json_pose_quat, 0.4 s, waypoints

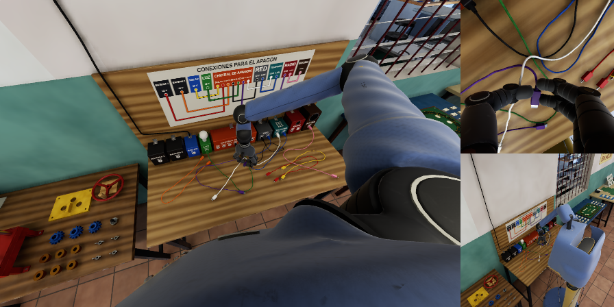R 571 -297 69, -7 -10 -99, -65 -75 12, 6, tips 0 -18 158, 15 8 160, -15 14 160. Base. Head -20 54. Camera 125 -32 883, 55 -20 -81, -34 -94 0
{"arm": {"position": [0.571, -0.297, 0.069], "rotation": [0.059, 0.936, -0.348, -0.018], "gripper": 0.006, "thumb": [0.000, -0.018, 0.158], "index": [0.015, 0.008, 0.160], "middle": [-0.015, 0.014, 0.160]}, "base": [0.000, 0.000, 0.000], "head": [-0.349, 0.944]}

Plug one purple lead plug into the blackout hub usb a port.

{"arm": {"position": [0.600, -0.320, 0.069], "rotation": [0.054, 0.764, -0.642, -0.031], "gripper": 0.000, "thumb": [0.000, -0.008, 0.153], "index": [0.015, 0.000, 0.155], "middle": [-0.015, 0.005, 0.155]}}
